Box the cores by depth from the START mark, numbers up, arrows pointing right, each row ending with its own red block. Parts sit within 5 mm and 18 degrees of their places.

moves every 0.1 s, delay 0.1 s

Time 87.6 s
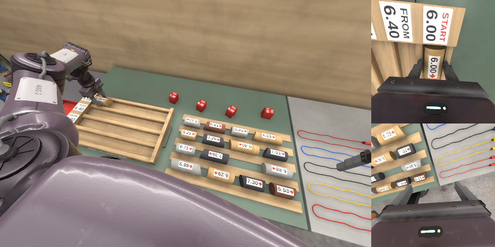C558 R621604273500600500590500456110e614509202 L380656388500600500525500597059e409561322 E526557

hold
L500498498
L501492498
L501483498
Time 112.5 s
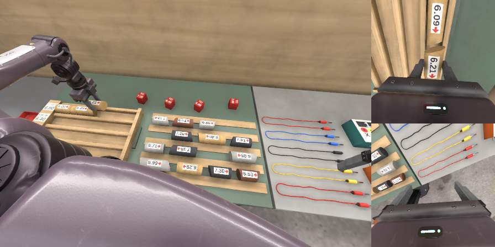C558 R621603273500600500590500456110e614508202 L387641368500600500511500599047e385552297 E526557

hold
hold
hold
L501504499
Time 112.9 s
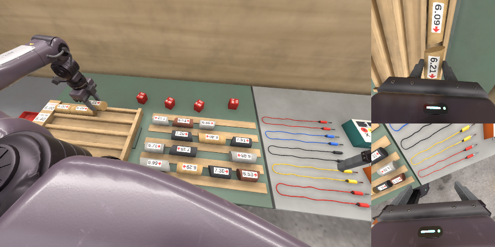C558 R621603273500600500590500456110e614508202 L387641367500600500511500599047e385552296 E526557

L501510499
L500515499
L500518499
L500518498
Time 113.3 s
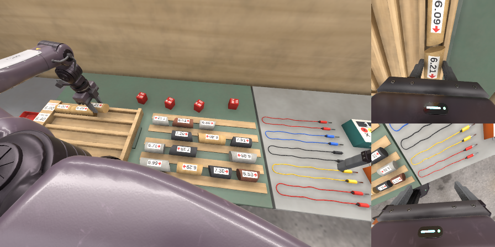C558 R621603273500600500590500456110e614508202 L387647367500600500511500599047e386552298 E526557

L500516498
L500512499
L499508499
L498505499
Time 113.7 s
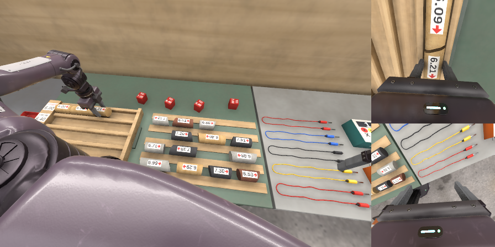C558 R621603273500600500590500456110e614508202 L387654367500600500511500599047e387553300 E526557

L498502499
L499500498
L500499498
hold
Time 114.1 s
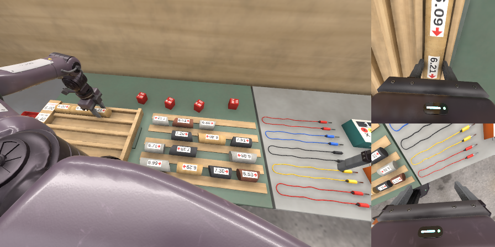C558 R621603273500600500590500456110e614508202 L386656367500600500511500599047e388553301 E526557

hold
L501499499500500500516
hold
hold
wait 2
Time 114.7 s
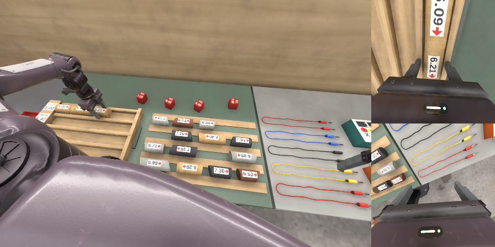C558 R621603273500600500590500456110e614508202 L386656368500600500511500599063e388553301 E526557

hold
L500495498
L500489498
L501478498500501500500
L502466499
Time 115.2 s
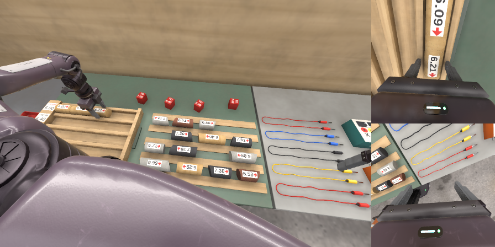C558 R621603273500600500590500456110e614508202 L386654367500600500511500599063e387553300 E526557

L507467497500504501500
L515480494500510501500
L524491492500516500500
L532497489500521500500
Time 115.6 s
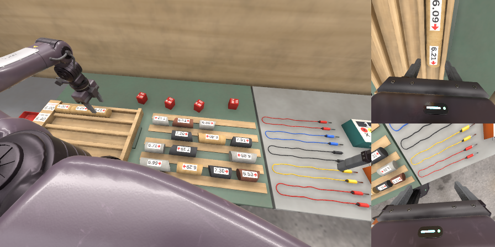C557 R621603273500600500590500456110e614508202 L389642367500600500519500598063e385552296 E526557

L539499486500526500500
L542499484500528499500
L542499482500529499500
L543499482500529500500
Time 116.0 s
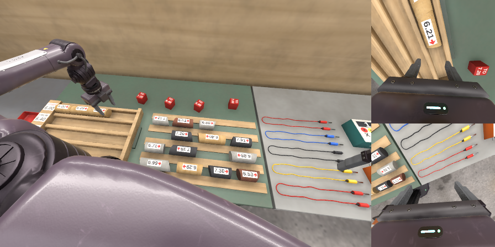C558 R621603273500600500590500456110e614508202 L405642361500600500554500584063e384553294 E526557

L542499481500529500500
L541499480499529500500
L541499480500529500500
L541499479500528499500
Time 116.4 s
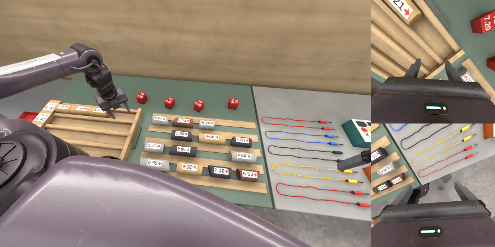C558 R621603273500600500590500456110e614508202 L424642354499600500585500552063e384552295 E526557

L540499477500528499500
L539499477500529500500e509497516
Re500498503 L539499476499529500500e512494519
L538500476499529500500e514494521
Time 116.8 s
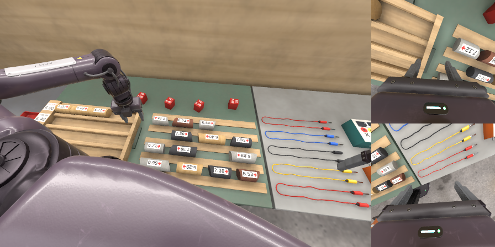C558 R621604273500600500590500456110e614508202 L442642344500600500599500510063e387552300 E526557

L537499476500529500500e516495521
L537500473500528500500e518495523
L537499473500528499500e521496524
L536499472499529499500e524495525
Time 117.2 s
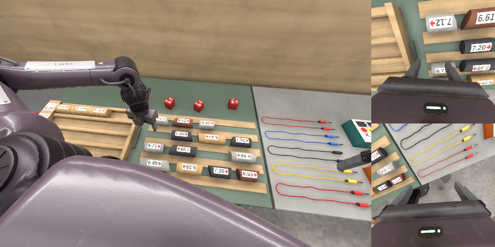C558 R621604273500600500590500456110e613508202 L459642334499600500594501466063e394550310 E526557

L535499472500529500500e529494527
L535500471500529500500e535496528
L535500471500529500500e537497527
L534499470499528499500e540496524
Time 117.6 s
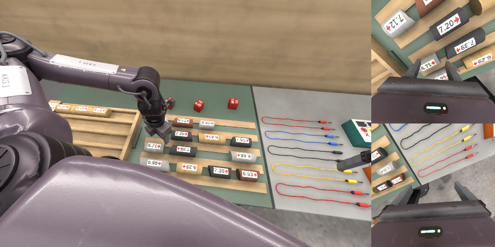C558 R621603273500600500590500456110e613508202 L475642322499600500570501429063e406547321 E526557

L533500469499528499500
L532501469500529500500
L531504469500529500500
L530506469500527499500
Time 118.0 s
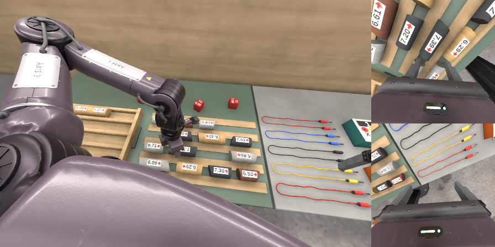C558 R621603273500600500590500456110e613508202 L490641308499600500532500405063e426546332 E526557

L526507472500524499500
L521507477500520500500
L513505484500514500500
L506503491500507499500
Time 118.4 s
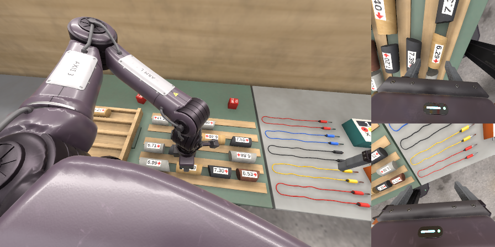C557 R621603273500600500590500456110e613508202 L501645296499600500495500400063e447548336 E526557

L501501496499502499500
L499500499
L499500500500500500500
hold
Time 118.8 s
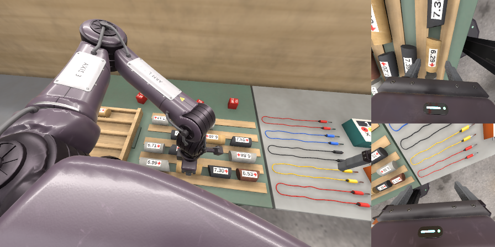C557 R621603273500600500590500456110e613508202 L503646294500600500489500401063e450549336 E526557

hold
hold
hold
L497500500
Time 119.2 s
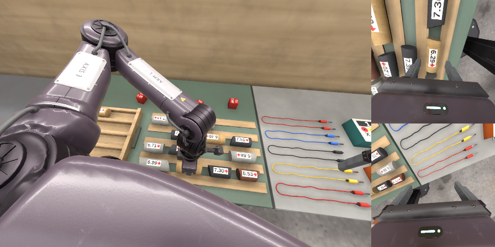C557 R621603273500600500590500456110e613508202 L504646294500600500489500401063e450549336 E526557

hold
L498500500
hold
hold
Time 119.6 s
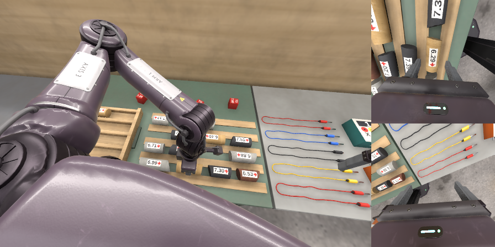C557 R621603273500600500590500456110e613508202 L503646294500600500489500401063e450549336 E526557

L499507500
L499516500
L499521500e504509501
L499522500
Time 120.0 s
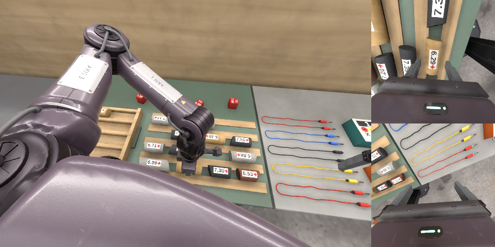C557 R621603273500600500590500456110e613508202 L503651295500600500489500401063e450552336 E526557

L499519500
L499515499
L499509499
L499505499
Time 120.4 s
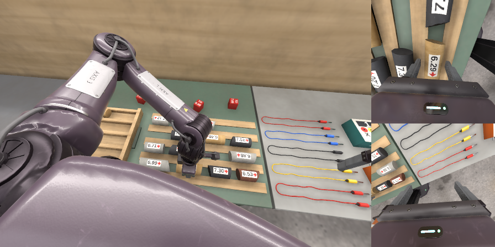C558 R621603273500600500590500456110e613508202 L503659294499600500489500401063e452556336 E526557

L499502500
hold
hold
hold
L498499499500501500467
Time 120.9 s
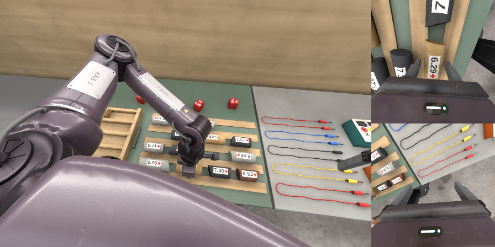C557 R621603273500600500590500456110e613508202 L503660295500600500489500401063e452557336 E526557

hold
hold
hold
hold
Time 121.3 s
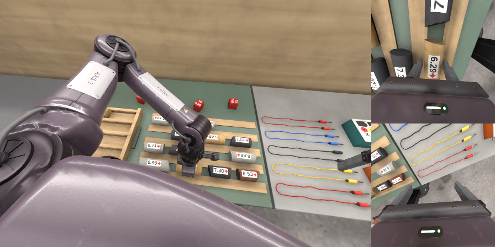C557 R621603273500600500590500456110e613508202 L503660294500600500488500401047e452557336 E526557

hold
L499496500
L499490500
L500476500
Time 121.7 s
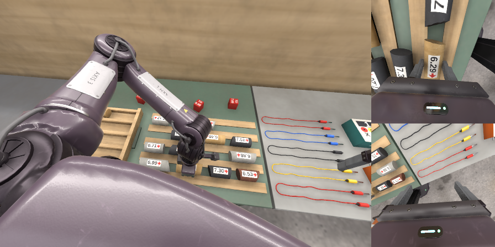C558 R621603273500600500590500456110e613508202 L503659294499600500488500401047e452557336 E526557

L499460500500499499500
L496455502500497499500
L492462506501493500500e484473499
L487476512501487501500e481474498
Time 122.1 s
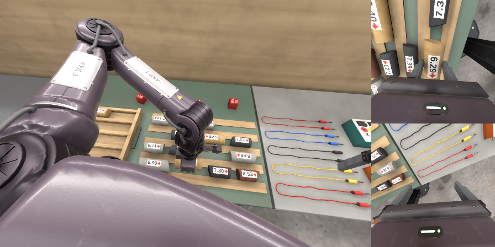C558 R621603273500600500590500456110e613508202 L502643296500600500492500400047e448549336 E526557

L482489518500480500500e472483495
L476497522499475500500e461494493
L472499525500472500500e455499491
L471499526501471500500
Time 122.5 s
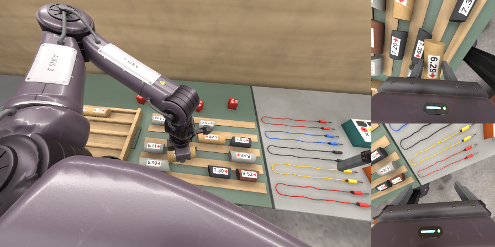C558 R621604273500600500590500456110e613508202 L494639304500600500524500403047e435541334 E526557

L472498525501471500500
L472498525500471500500
L471499525500471500500
L471499524500471500500
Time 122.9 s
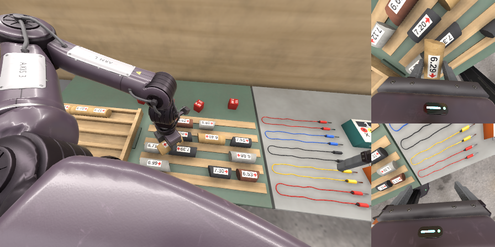C558 R621604273500600500590500456110e613508202 L482639316500600500564500423047e416543327 E526557

L471498524500471500500
L470498524500471500500
L470498524501471500500
L470498523501471501500
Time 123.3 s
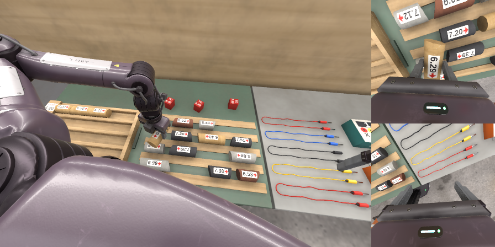C558 R621604273500600500590500456110e613508202 L469640327501600500591499459047e401546317 E526557

L470498522500471501500
L470498522500471500500
L470498522501471500500
L470498521501471500500
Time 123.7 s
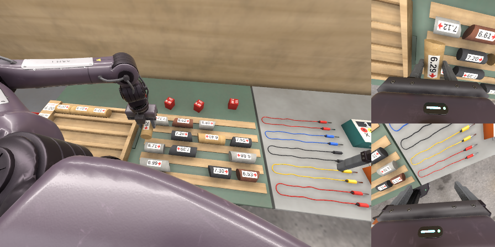C558 R621604273500600500590500456110e613508202 L455639337500600500600500503047e392549308 E526557

L469498521500471500500
L469498521500471500500
L469498520500471501500
L468498519500471501500
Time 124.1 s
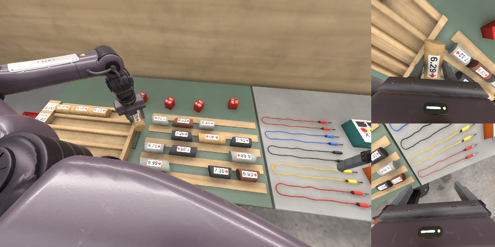C558 R621604273500600500590500456110e614508202 L442639347500600500588500547047e388551301 E526557

L468498519500471500500
L468498519501471500500
L468498519501471500500
L468498518500471500500
